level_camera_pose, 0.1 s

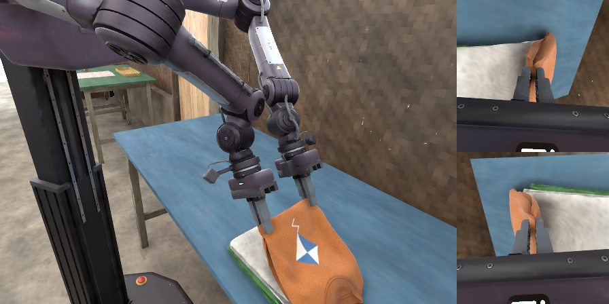R 85 414 488, 32 84 -43, -51 54 67, 8. L 208 413 585, 33 84 -43, 51 -54 -67, 8. Base. Camera 568, 0 43 90, 100 -1 0
R521603372532584457449554567008 L552603396533584457551446433008 B500500500

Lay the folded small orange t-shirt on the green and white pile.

R520605373532584457449554567008 L551605398533584457551446433008
